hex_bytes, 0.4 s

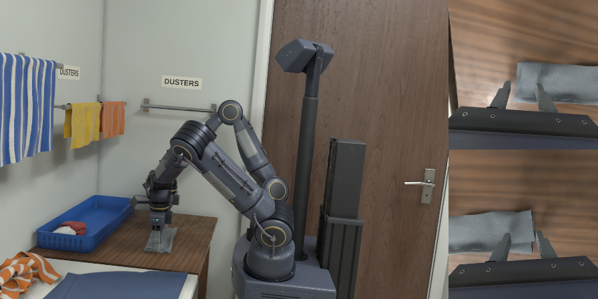R -187 521 1578, 0 100 -7, 0 7 100, 46. L -186 523 1365, 0 100 6, 0 -6 100, 46. Base. Camera 552, 1 13 99, 100 -8 0

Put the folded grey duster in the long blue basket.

81382988381B80880193D7FF82A87380080080094C800800800
